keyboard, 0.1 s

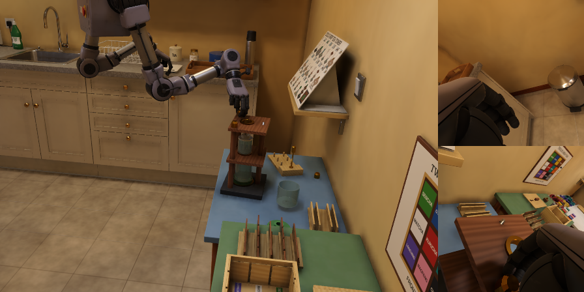R 111 488 1459, 0 100 0, 35 0 -94, 26, tips 15 25 124, 22 68 125, 5 66 125, -12 42 56, -27 39 52. L -279 472 2011, 0 100 6, -89 2 -45, 31, tips 15 -24 125, 23 -70 125, 5 -69 125, -11 -40 66, -27 -37 59. Base. Camera 792, 2 40 91, 100 -5 0

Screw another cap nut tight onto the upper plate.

R> q6 x2 ring 0 0 2 little 0 0 3
